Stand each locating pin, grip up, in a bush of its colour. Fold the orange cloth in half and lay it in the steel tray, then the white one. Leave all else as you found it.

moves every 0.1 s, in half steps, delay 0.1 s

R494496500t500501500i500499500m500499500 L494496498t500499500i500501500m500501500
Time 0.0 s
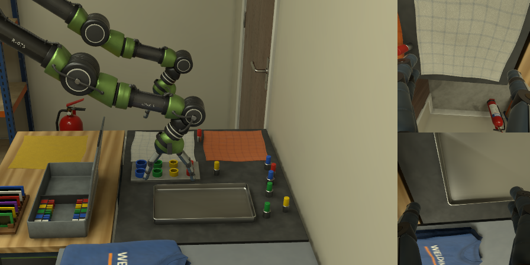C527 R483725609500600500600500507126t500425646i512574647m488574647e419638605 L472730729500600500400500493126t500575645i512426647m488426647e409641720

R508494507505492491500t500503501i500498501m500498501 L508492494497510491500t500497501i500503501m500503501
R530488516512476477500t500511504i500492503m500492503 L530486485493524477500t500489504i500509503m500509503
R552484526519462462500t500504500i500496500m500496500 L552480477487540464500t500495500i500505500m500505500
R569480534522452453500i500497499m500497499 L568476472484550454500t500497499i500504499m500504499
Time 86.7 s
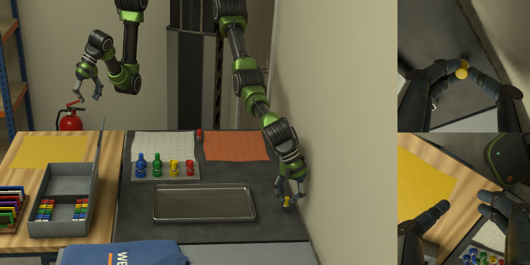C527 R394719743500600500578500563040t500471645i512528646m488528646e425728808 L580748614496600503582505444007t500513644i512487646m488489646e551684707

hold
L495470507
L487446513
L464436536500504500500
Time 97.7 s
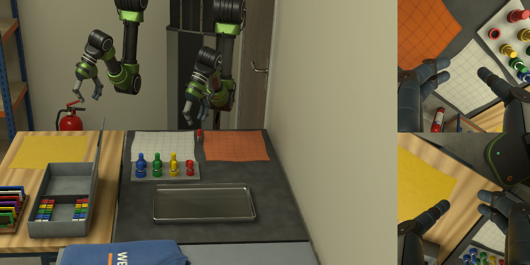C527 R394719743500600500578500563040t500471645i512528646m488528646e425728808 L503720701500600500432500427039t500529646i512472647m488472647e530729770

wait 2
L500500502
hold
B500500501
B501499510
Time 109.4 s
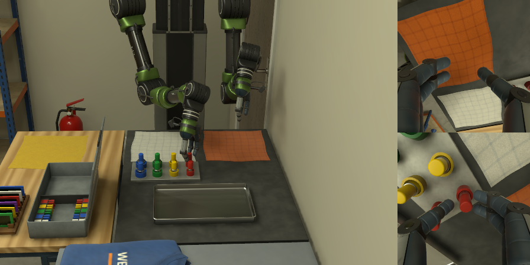C527 R498745678502600505541494591028t500477646i512522647m488522646e457717758 L547721715500600500470500405042t500530646i512471647m488471647e542729790

R506454515t500483500i500517500m500517500 L553562536500468500500
R517450539498490499500t500483500i500517500m500517500 L556570540500464500500t500506500i500493500m500494500
R533464572497480501500 L551574536501464498500t500505500i500494500m500495500
R547484602497472501500 L543574531501468498500t500505500i500494500m500494500
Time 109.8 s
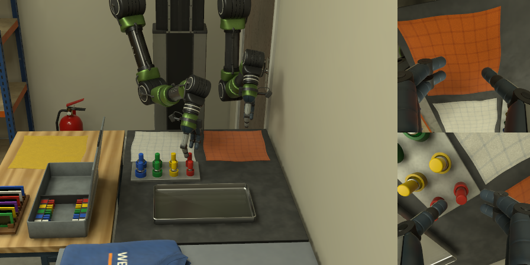C527 R499739680503600505539495592054t500464646i512535647m488534647e458717758 L555730720499600500486500401053t500536646i512466647m488466647e541730801

R554498619497468501500 L534572526501476498500
R556502624497466501500 L525570521501484498500
R556504624497466501500 L518568514
R557508622497464501500 L511560510
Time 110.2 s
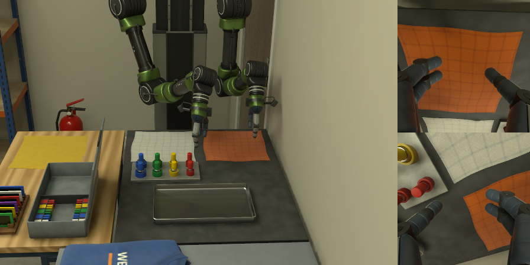C527 R509738701501600502520497598063t500459646i512540647m488539646e458722772 L562744725500600501502501400063t500541646i512460647m488460647e537730814

R557516620498464499500 L506548506
R550538605498468499500 L503536505
R535570579498478499500 L499528502
R520588549 L499522502
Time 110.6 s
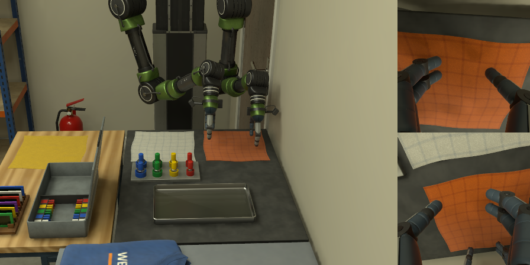C527 R519742720500600500500500600063t500459646i512540647m488539646e454725782 L564752726500600501503501400063t500541646i512460647m488460647e535729818

R507584523 L497518501
R501562509 L497512501
R499534504
hold
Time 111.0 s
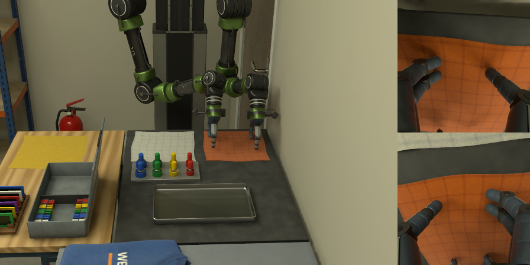C527 R520755724500600500497500600063t500459646i512540647m488540646e451727785 L564755726500600501503501400063t500541646i512460647m488460647e535729819

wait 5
L497498501
hold
hold
R497502501 L497500501
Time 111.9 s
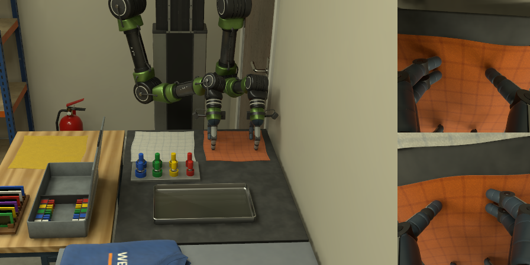C527 R521756724500600500497500600063t500459646i512540647m488540646e450727785 L564755726500600501503501400063t500541646i512460647m488460647e535729819

R497504501502500501500 L497502501499500502500
R497508501 L499506502
R499510502 L499508502
R499512502 L499510502
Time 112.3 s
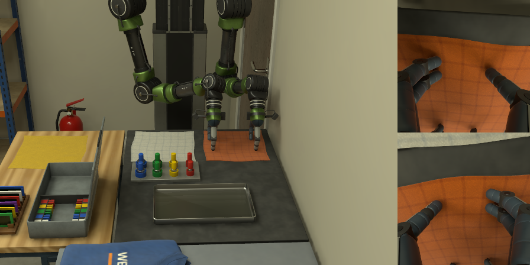C527 R520757724500600501497499600063t500460645i512540647m488540646e450727785 L564756726499600501503501400063t500541646i512460647m488460647e535729819

L497510501
R499510502t500499500 L497510501
R499508502
L497508501
hold
Rm500501501
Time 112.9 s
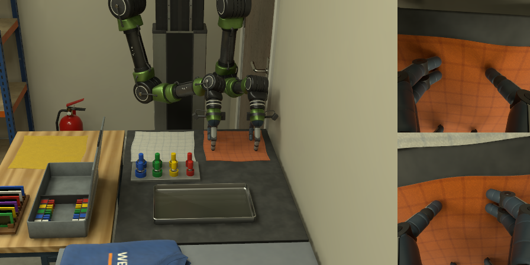C527 R520757724500600501497499600063t500459645i512540646m488539647e451727785 L563757726500600501503501400063t500541646i512460647m488460647e535729819

hold
Rm500502501 Lt500501499
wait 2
R499506502t500508500i500492500m500492500 Lt500491500i500508500m500508500
Rt500512500i500488500m500488500 L499506502t500488501i500512500m500512500
R499508502500500500500t500505500i500495500m500495500 Lt500495500i500505500m500505500
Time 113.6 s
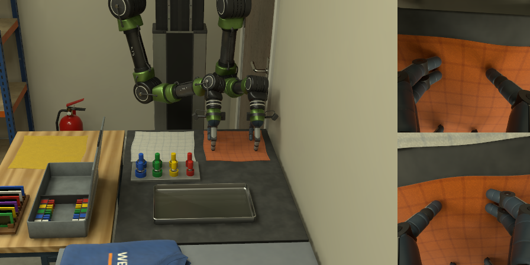C527 R520757724500600501497499600063t500459645i512540646m488539647e451727785 L563757726500600502503502400063t500540645i512460646m488460647e535729819

Rt500498500i500495500m500495500 Lt500495500i500499500m500505500
R498508499i500495500m500500499 L498506499500500500500t500495500m500505500
hold
Ri500495500m500501500 L498508499t500495500i500498500
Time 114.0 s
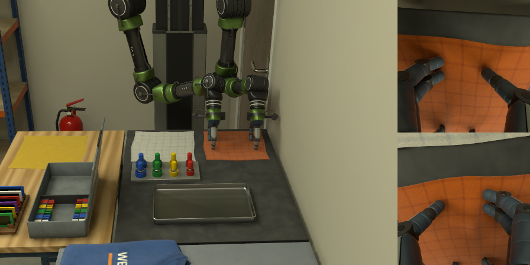C527 R521757725500600502497498600055t500463645i512535647m488535646e451727785 L563757726500600501503501400053t500534646i512463646m488464647e535729819

Lt500495500m500501500
Lt500495500
L499508502t500495500m500501500
Rt500506500m500496500 Lt500494500m500501500
Rt500518496i500486497m500486497
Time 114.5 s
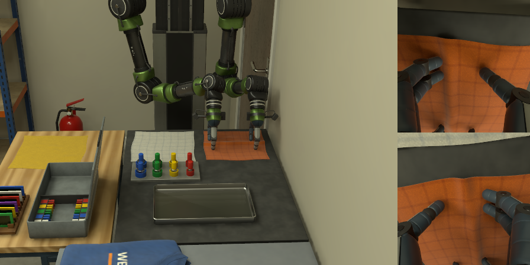C527 R521757725500600502497498600055t500463645i512535647m488536646e451727785 L563757725500600501503501400052t500532646i512461646m488463647e535729819

R498506499t500530491i500477494m500477495
R498506499t500531489i500472493m500476494 Lt500494499m500501500
Rt500522491i500474493m500480494
R498502499t500514496i500483496m500484496 L499506504t500494499m500501500
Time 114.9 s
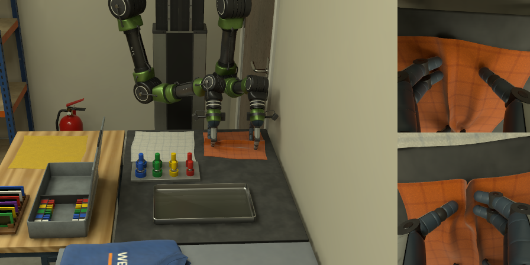C527 R520758724500600502497498600004t500492637i512513641m488514642e450727785 L563757725500600500503500400052t500531646i512461646m488462647e535729819

R499504502t500509498i500488497m500488497
R499506502t500509498i500488497m500489497 L499506504t500494499i500505500m500505500
R499510502t500510497i500487496m500487496 L499508504t500483495i500514499m500514498
Rt500511496i500486495m500486495 Lt500473489i500523496m500524495
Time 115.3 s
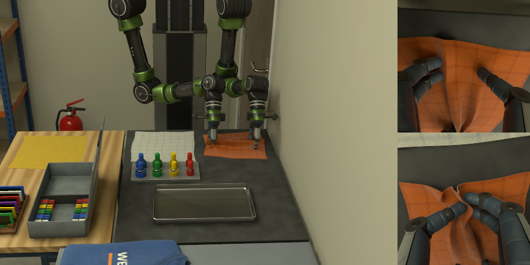C527 R520758724500600501497499600000t500496637i512508642m488509642e450727785 L563757725500600501503501400046t500526645i512462646m488463647e535729819

Rt500512495 Lt500473487i500527494m500527494
R499510502i500485494m500485494 Lt500480490i500527493m500521494
R499508502t500513494 Lt500488496i500519495m500515496
L500502500t500492499i500512497m500513497
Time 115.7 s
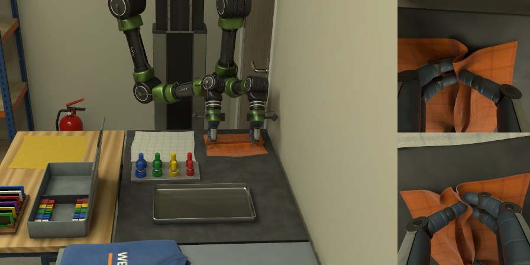C527 R520758724500600501497499600000t500497638i512508643m488509643e450727785 L563758726500600502503502400000t500500634i512484642m488485642e535729819

Ri500484493m500484493 L500504500t500491498i500513496
Rt500514493 Lt500490496i500514495m500515495
Lt500489496i500515495m500516495
Lt500489495m500516494
Lt500489495i500516494m500517494
Lt500488494i500517493m500518493
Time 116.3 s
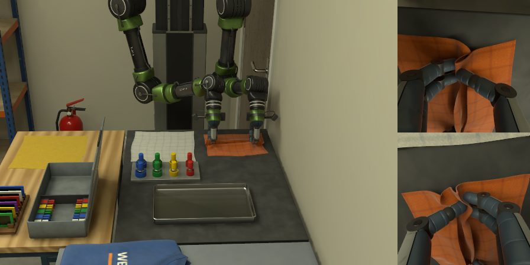C527 R520757724500600501497499600000t500496638i512507644m488509643e450727785 L563757726500600501503501400000t500498637i512484644m488485644e535729819

R497506501 L500504500
R497488501 L500488500
R498468499 L501468498t500488493i500518493
R499444496i500483492 L501446496498500499500t500487493m500519492
R499428491496500499500t500515492m500483492 L501428492496500499500i500517493
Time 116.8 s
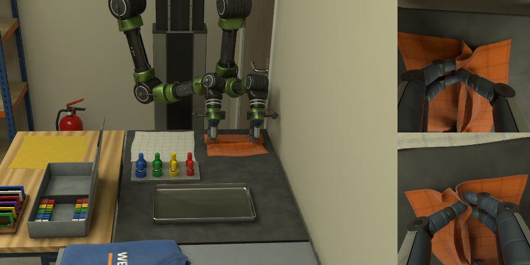C527 R520753724500600501497499600000t500496639i512507644m488509644e451727784 L563753725499600501503501400000t500497638i512486645m488486645e535729817

R498414487494502500500 L498414487494500500500
R498404480491502501500 L499402479492500499500t500486492i500518492m500519492
R501396473491502501500i500483491 L501396473492500499500
R500394468490500499500t500516492 L500394468490500499500
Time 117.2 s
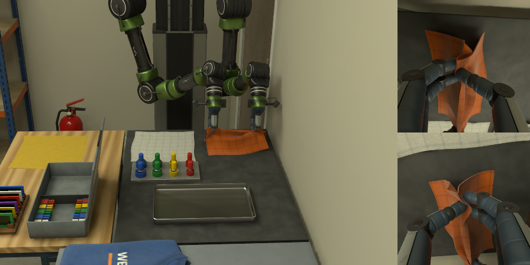C527 R521740721500600498498502600000t500496639i512507644m488508644e455725782 L563740723500600498503498400000t500497638i512486645m488486645e537730812

R495398463490500499500 L497396463490502499500i500519492
R491402457489500501500i500482491 L491400457489502501500t500486491
R481412441487502500500t500516491m500482492 L483410442488504498500m500519491
R472424424485500499500 L474424426486504498500t500485491m500520491
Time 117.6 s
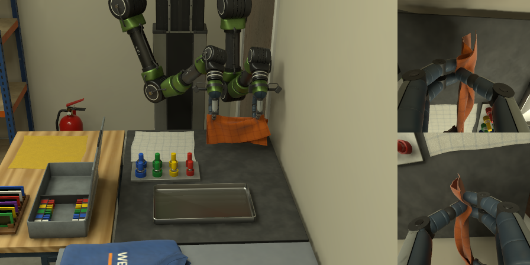C527 R520723714500600492498508600000t500497640i512508645m488509644e462722776 L563722715500600491502491400000t500497639i512486645m488486645e542730797

R462446405484500499500 L464446406484508497500
R454466390481498500500m500482491 L455466393482508496500
R446484381481498500500 L450482384480510496500i500519491
R443494380481498500500 L446492381480510496500
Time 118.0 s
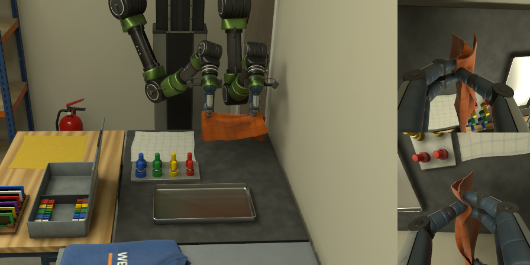C527 R513713695500598481497519598000t500496640i512508645m488508645e464718767 L556713696502598481497481402000t500497639i512486645m488486646e545727780

R443498380482498498500 L444498381480510496500
R443500380482498498500 L444500381481510494500
R443500378480498498500 L446502381481510494500
R443500378479498499500 L446500381480510496500
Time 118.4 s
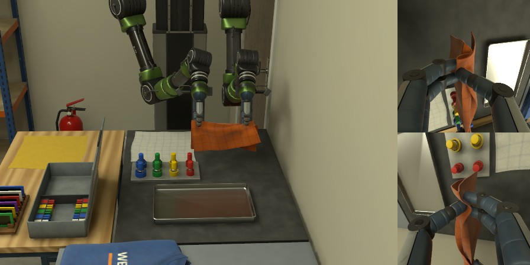C527 R505713676501596473496527596000t500496640i512508645m488508645e461717762 L548713678503596472491473404000t500497639i512486645m488486646e543725773

R443500378481498500500 L446502381482510496500
R443500378482498498500 L446502381480510496500
R445502379482498498500 L449502380481510494500
R447504379480498498500 L451504381480510496500
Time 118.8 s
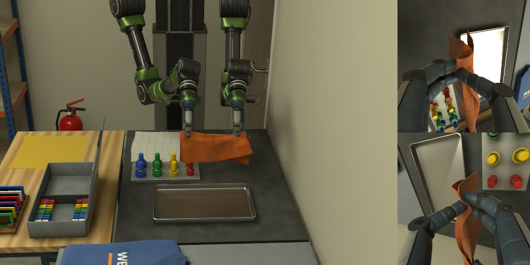C527 R496713655502593463495537593000t500496640i512508645m488508645e457715755 L539713657503593463485464408000t500497639i512486645m488486646e540721764

R455508380480498498500m500482491 L459506381480510496500
R463512381482498498500 L467512382482508496500
R475516384484500499500i500481491 L481516386482506496500
R482520389484500499500 L487520391484504499500
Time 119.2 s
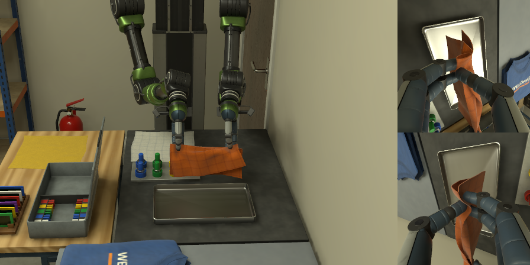C527 R488715634503589454494546589000t500496640i512507645m488508645e454711747 L531714636504589454479456413000t500497639i512486645m488487646e537715754

R491524394484500499500t500517490 L497524394484502499500
R498526396485500499500i500481490m500482491 L503528396485500499500
R502528398485500499500 L508530398486500498500
R505528401486500498500 L509530402486500498500
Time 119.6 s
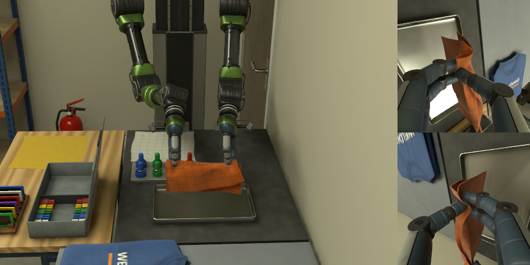C527 R487719614503585447495553585000t500496640i512507645m488508645e454705738 L530718617503585447478449417000t500497639i512486645m488486646e536708745

R505526413488500498500 L511528415488500498500
R503522432490498499500 L510522432490498499500
R501512458 L509514461
R499506483 L506506483
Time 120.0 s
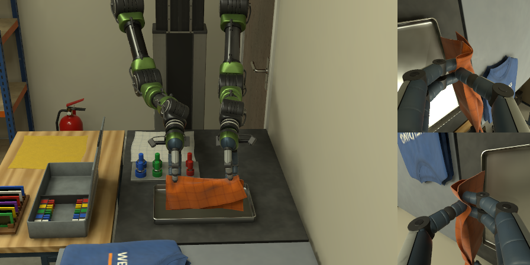C527 R488723599503581442495558581000t500496640i512507645m488508645e456693727 L531722601504581442478444420000t500497639i512486645m488486646e536698734

hold
L505502504498500499500
L505502504
hold
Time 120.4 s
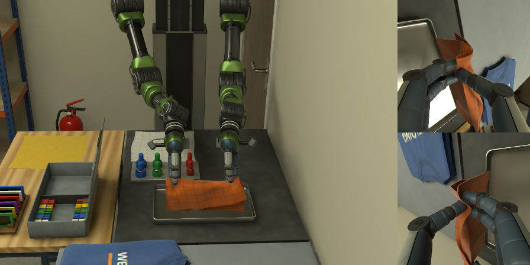C527 R488723598504581441495559581000t500496640i512507645m488508645e456692727 L531722601504581441478443421000t500497639i512486645m488486646e536698734

hold
B499500500
B497500500
B495499500
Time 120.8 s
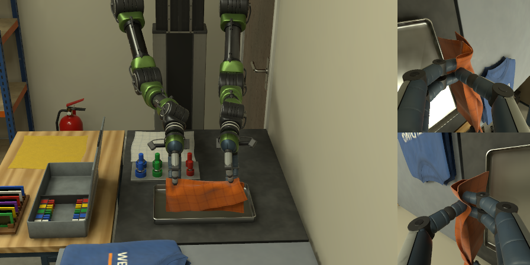C527 R488723598504581441495559581000t500496640i512507645m488508645e456692727 L531723601504581441478443421000t500497639i512486645m488486646e537698734

hold
hold
L503504503500500500500
hold
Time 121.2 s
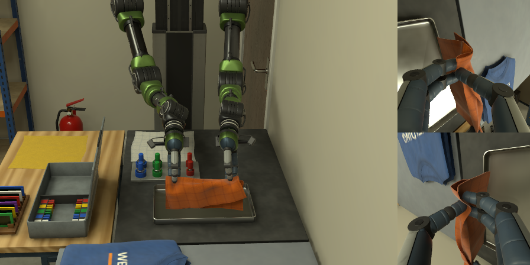C527 R488723600504581441495559580000t500496640i512507645m488508645e455692728 L531722602504580441478443421000t500497639i512486645m488486646e536698735

hold
hold
hold
hold
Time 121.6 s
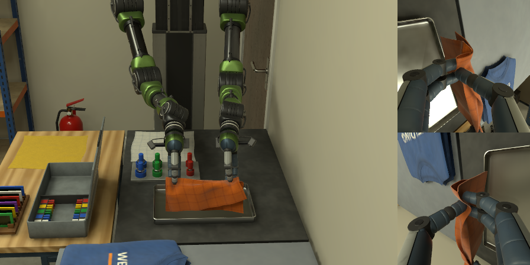C527 R488723599504581441495559580000t500496640i512507645m488508645e455692728 L531722602504580441478443421000t500497639i512486645m488486646e536698735

L505502504
hold
hold
hold
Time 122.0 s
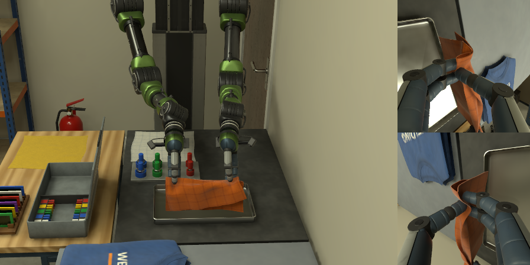C527 R488723599504581441495559581000t500496640i512507645m488508645e455692728 L531722602504580441478443421000t500497639i512486645m488486646e536698735

R499496504 L499496504
L499498504
hold
R499500504
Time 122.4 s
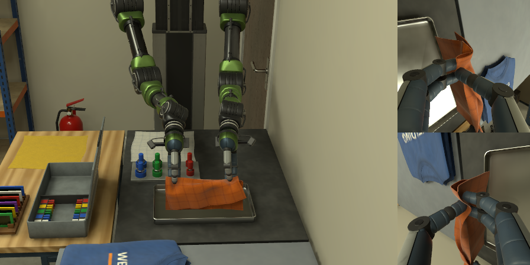C527 R488723599504581441495559581000t500496640i512507645m488508645e455692728 L530722602504580441478443421000t500497639i512486645m488487646e536698735

hold
hold
hold
hold
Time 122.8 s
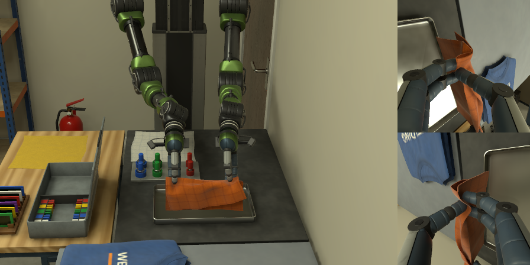C527 R488723599504581441495559581000t500496640i512507645m488508645e455692728 L531722602504581441478443421000t500497639i512486645m488487646e536698735

hold
hold
hold
R501516492498500499500 L502516488498500499500
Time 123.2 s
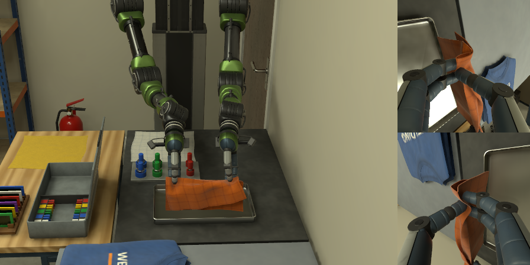C527 R488723599504581441495559581000t500496640i512507645m488508645e455692728 L531722602504581441478443421000t500497639i512486645m488487646e536698735

R502536486496500499500 L501534477
R501550496 L502548488
R500554519 L501550511
R498546544500500500500 L498548537
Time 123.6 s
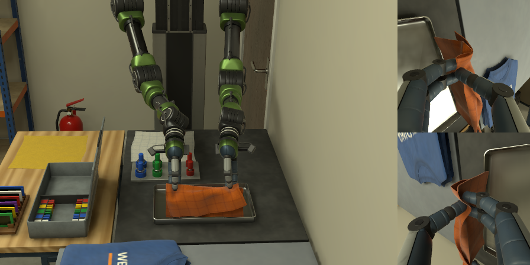C527 R488731598504580440495560580000t500496640i512507645m488508645e456691727 L531729600504580441478443421000t500497639i512486645m488487646e536696734

R496540558503500499500 L497540554502500501500
R494534563508500501500 L495536561508500501500
R493536561515500501500 L495538561515500501500
R495540559520500502500 L496542558518500502500
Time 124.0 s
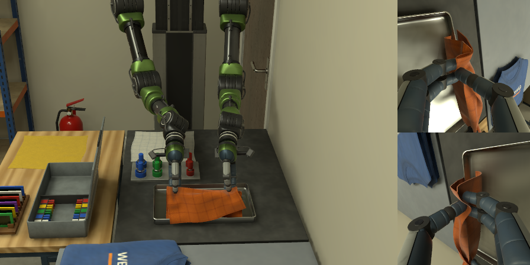C527 R488737608504582443495557582000t500496640i512507645m488508645e454700735 L530736609504582444478446419000t500497639i512486645m488487645e536704742

R496542558521500501500 L496542556521500501500
R495540553518500502500 L497542554518500502500
R496540551516500501500 L496540551516500501500
R495540547515500501500 L495540547513500500500
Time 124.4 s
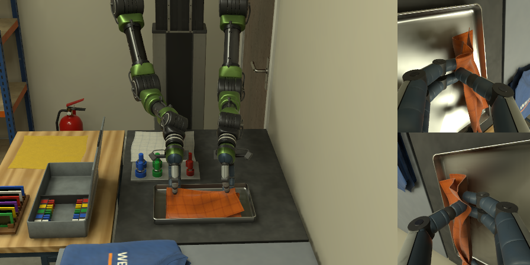C527 R487744616503588452495548587000t500496640i512507645m488508645e453704739 L530743617503588452478454414000t500497639i512486645m488487645e536708745

R496540545513500500500 L496542543513500500500
R497540541510500501500 L497540541510500501500
R496536539510500501500 L498538537510500501500
R498524527 L498524527
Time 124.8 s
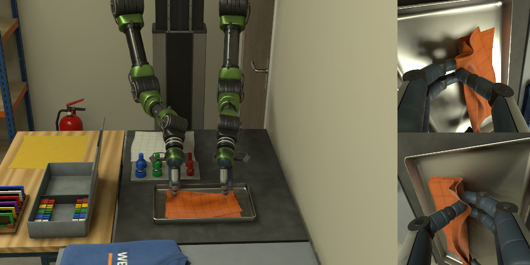C527 R487751623503591458494542591000t500496640i512507645m488508645e452708743 L529751624503591458478460411000t500497639i512486645m488487645e536711750

L499512515
hold
hold
hold
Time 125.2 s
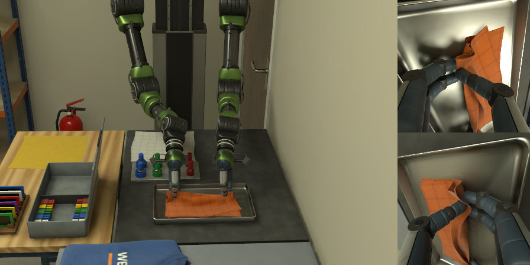C527 R487754626503592460494540592000t500496640i512507645m488508645e452709745 L529753627503592460478461410000t500497639i512486645m488487645e536713752

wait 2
Rt500517490
Rt500511494i500487493m500487494 L499496502t500492496i500515494m500515494
Rt500497502i500500499m500499500 Lt500508503i500505498m500505498
R499496502t500486505i500510501m500509502 L499494502t500521506i500497501m500496501
Rt500484506i500511502m500510502 Lt500523507i500496501m500495501
R499494502t500486504i500511501m500510501 Lt500519505
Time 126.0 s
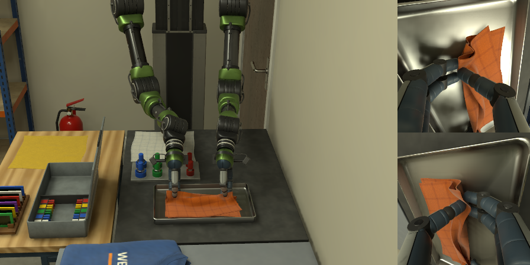C527 R487754626502592460494540592000t500493642i512509645m488509645e452709744 L529753627503592460478462410000t500503641i512487645m488488645e536713752

R499496502t500494502i500505501m500505501 Lt500507502
Rt500499500i500501500 Lt500501500
Rt500499499i500501500m500502500 Lt500501500i500498500m500498500
R498492506m500501500 L499492504t500501500
R499486510t500497500i500503500m500503500 L499486508t500503500i500497500m500496500
